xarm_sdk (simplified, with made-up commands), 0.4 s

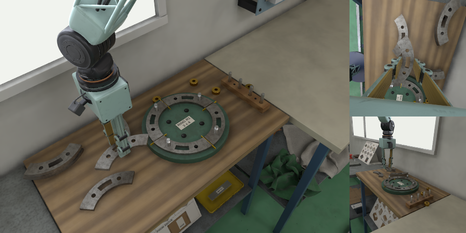R 375 -727 922, 1 0 -100, -3 -100 0, 41. Base. Camera 554 -224 1585, -41 -53 -74, -76 65 -5
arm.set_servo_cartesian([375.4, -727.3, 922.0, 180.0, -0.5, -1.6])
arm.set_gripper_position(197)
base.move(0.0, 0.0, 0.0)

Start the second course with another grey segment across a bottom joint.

arm.set_servo_cartesian([269.8, -767.2, 923.4, 179.9, 0.0, -1.7])
arm.set_gripper_position(150)
base.move(-0.1, 0.0, 0.0)
